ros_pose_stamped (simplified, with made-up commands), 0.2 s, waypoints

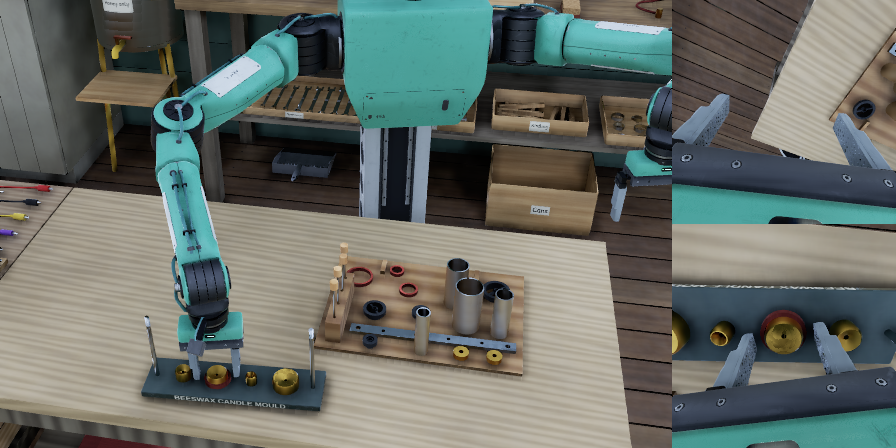R 731 -448 820, 1 1 -100, 0 -100 -1, 61. L 623 356 1048, 0 0 -100, 0 -100 0, 110. Camera 1808 -307 1923, -81 6 -59, 8 100 -1
right_pose: {position: {x: 0.7313, y: -0.4484, z: 0.8195}, orientation: {x: -1.000, y: 0.000, z: -0.007, w: 0.003}}
right_gripper: {position: 0.0609}
left_pose: {position: {x: 0.6225, y: 0.3559, z: 1.0480}, orientation: {x: 1.000, y: 0.000, z: -0.001, w: 0.000}}
left_gripper: {position: 0.1100}

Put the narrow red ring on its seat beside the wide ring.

right_pose: {position: {x: 0.7184, y: -0.4258, z: 0.8849}, orientation: {x: -1.000, y: 0.001, z: 0.001, w: 0.000}}
left_pose: {position: {x: 0.6226, y: 0.3560, z: 1.0479}, orientation: {x: 1.000, y: -0.001, z: -0.001, w: 0.000}}
